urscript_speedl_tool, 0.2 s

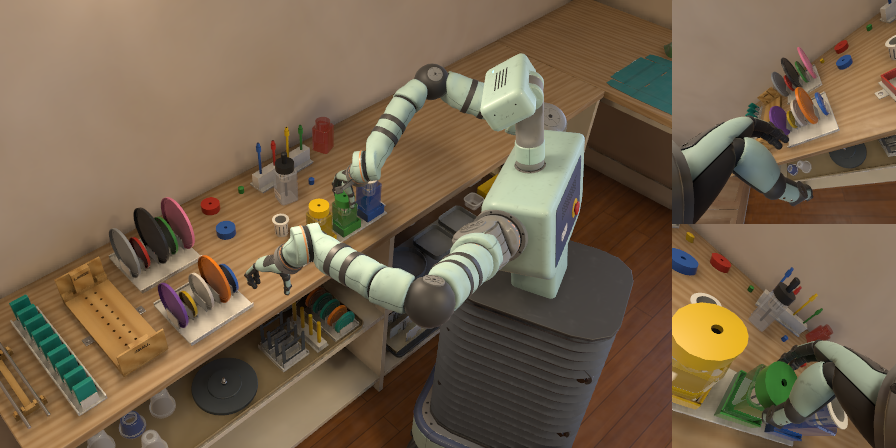R 24 1250 1453, 0 100 0, -43 0 90, 52, tips 7 7 104, 24 70 106, 6 72 106. L -143 1159 1050, 0 100 0, 94 0 -34, 60, tips 13 -3 104, 20 -75 105, 6 -76 105. Base. Camera 1361, 0 68 73, 100 0 0

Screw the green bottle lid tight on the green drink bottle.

speedl(in_tool([-0.001, 0.000, -0.013, 0.00, 0.02, 0.00]), a=5) # right
rq_move(55) # right
set_thumb([0.010, -0.028, 0.000]) # right
set_index([-0.003, 0.045, -0.003]) # right
set_middle([0.000, 0.032, -0.003]) # right
speedl(in_tool([0.000, 0.000, 0.000, 0.00, 0.00, 0.00]), a=5) # left
rq_move(64) # left
set_thumb([0.000, 0.000, 0.000]) # left
set_index([0.000, 0.000, 0.000]) # left
set_middle([0.000, 0.000, 0.000]) # left
set_base([0.000, 0.000, 0.00])
